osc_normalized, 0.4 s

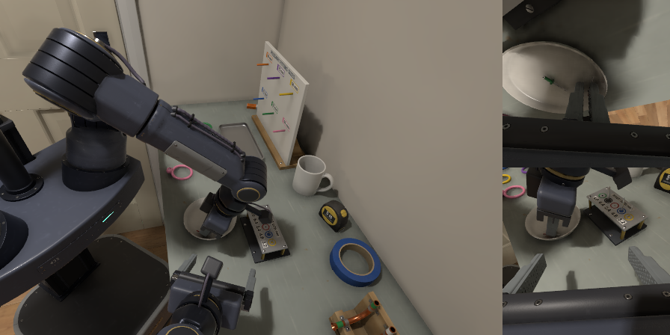R 515 56 83, -22 81 -54, 96 26 0, 110. L 411 151 21, -40 -9 -91, 22 -97 0, 7. Camera 645 -166 591, -29 68 -67, 88 47 9

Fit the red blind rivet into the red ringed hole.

[0.000, 0.000, 0.000, 0.000, 0.000, 0.000, -0.99, 0.003, -0.015, 0.022, -0.003, 0.002, -0.138, 0.85]
